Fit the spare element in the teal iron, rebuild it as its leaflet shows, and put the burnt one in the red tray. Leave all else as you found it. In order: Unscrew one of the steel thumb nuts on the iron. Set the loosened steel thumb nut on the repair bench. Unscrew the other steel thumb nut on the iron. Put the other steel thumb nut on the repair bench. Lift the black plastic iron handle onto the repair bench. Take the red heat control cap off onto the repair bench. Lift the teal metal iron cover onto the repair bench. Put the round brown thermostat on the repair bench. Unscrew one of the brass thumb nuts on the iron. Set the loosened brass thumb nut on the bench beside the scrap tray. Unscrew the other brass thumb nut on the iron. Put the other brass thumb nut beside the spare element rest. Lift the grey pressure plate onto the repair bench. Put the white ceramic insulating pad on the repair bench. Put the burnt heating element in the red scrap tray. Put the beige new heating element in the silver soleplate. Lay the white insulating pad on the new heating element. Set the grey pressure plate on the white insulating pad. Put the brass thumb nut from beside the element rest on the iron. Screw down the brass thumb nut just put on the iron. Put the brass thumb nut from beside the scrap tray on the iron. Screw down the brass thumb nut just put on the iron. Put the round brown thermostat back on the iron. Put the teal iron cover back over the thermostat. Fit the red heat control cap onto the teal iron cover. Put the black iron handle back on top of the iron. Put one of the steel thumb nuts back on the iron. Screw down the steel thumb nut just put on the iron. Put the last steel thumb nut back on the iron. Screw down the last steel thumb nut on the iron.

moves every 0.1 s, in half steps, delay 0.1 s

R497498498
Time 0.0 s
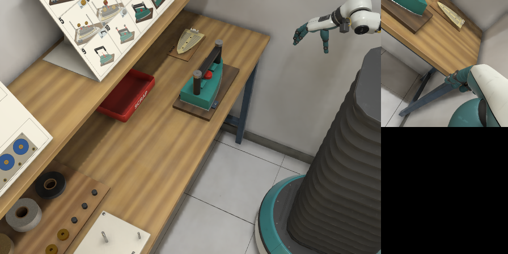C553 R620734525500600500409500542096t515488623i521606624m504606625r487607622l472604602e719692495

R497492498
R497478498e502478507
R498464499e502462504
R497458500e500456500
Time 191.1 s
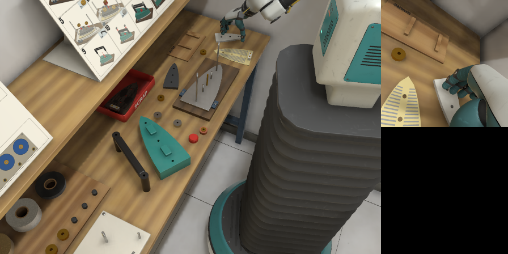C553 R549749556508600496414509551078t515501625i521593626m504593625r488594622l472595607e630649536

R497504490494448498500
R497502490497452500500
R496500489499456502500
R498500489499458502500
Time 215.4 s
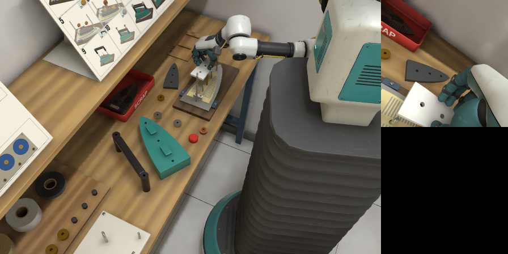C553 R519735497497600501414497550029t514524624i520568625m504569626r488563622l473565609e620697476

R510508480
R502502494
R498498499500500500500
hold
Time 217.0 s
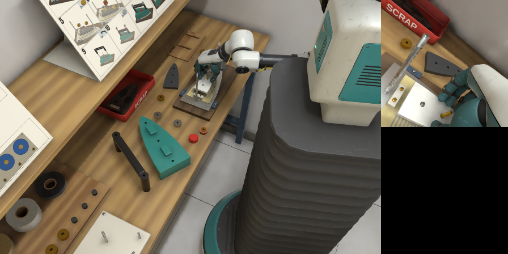C553 R521748493497600501411497545029t514524624i520568626m504569626r488563622l473565609e623699466

R498524499
R497514498
hold
hold
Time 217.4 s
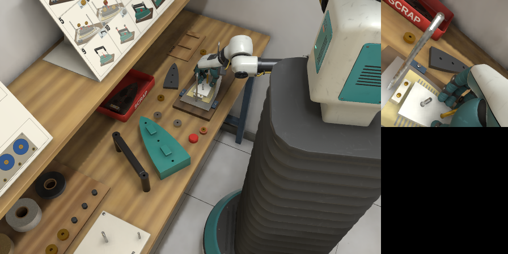C553 R521752493497600501411497545029t514524624i520568626m504569626r488563622l473565609e622699465

R500496497
hold
Rt502517495i500491497m500495497r500502500l499502501
Rt501503499i500502500m500505499r500511501l500508502
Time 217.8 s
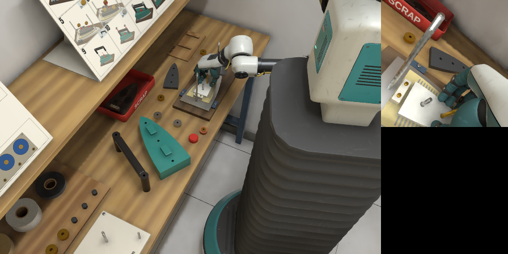C553 R521751493497600501411497545029t514525624i520568625m504569626r488563622l473566609e622699465

Rt501487500i501515500m500515499r500521500l499521500
R498498499t501480501i501519500m500517500l499522499
Rt500480501i500517500m500514500r500515499l500516498
Rr500508499
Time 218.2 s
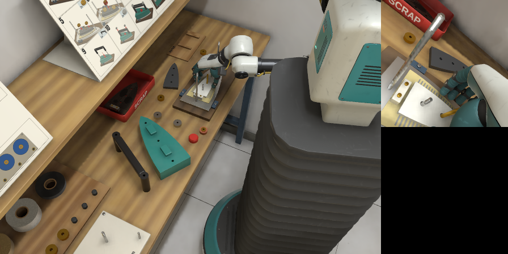C553 R521751493497600501411497545058t515511625i521584626m504584625r488583622l471587610e622699465

Rt500497500i500502500
hold
R494486498500500497500
R485468496499498494500
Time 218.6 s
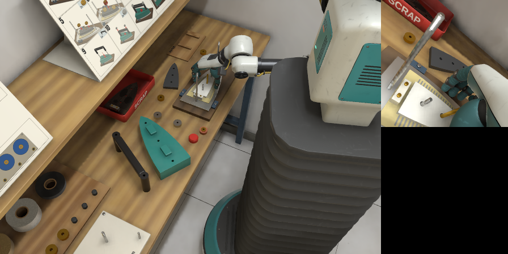C553 R521751493498600501411497545068t515505625i521588626m504588625r488589621l472589609e622699465

R461454498496494492500
R430454502496488489500
R409472517496480492500
R407504537498472496500
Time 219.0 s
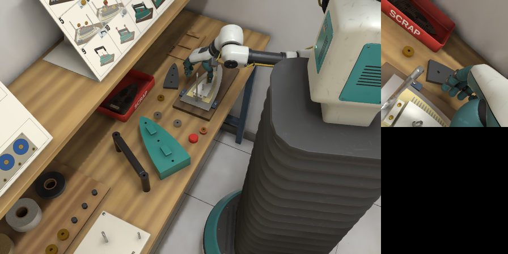C553 R509743494503600499408503538068t515505625i521588626m504588625r488589621l472589609e608702469

R414528553500466500500
R420538559501466506500
R432536553502470507500
R446528544502476507500
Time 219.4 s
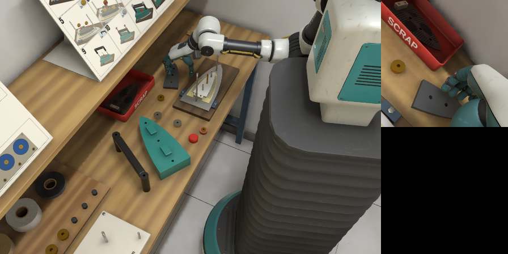C553 R493750505502600499401502516068t515505625i521588626m504588625r488589621l472589609e592699479

R465516529502484504500
R483506512500492503500
hold
hold
